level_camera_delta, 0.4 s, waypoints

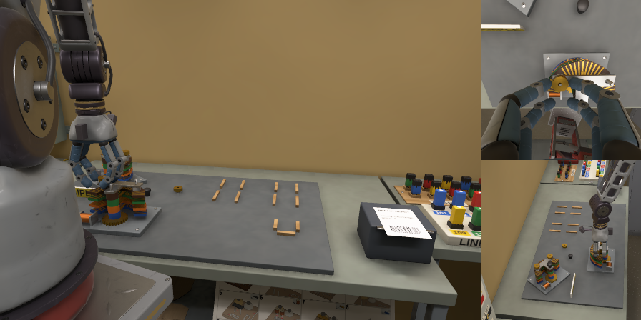R -319 273 701, 1 100 -2, 99 -1 -13, 26, tips 18 -21 146, 18 21 146, -18 18 146, -18 -17 147. Base. Camera 388, 0 31 95, 100 -1 0

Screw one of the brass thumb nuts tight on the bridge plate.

R505500500500471501479t500513495i500482494m500483493r500517493 B500500500
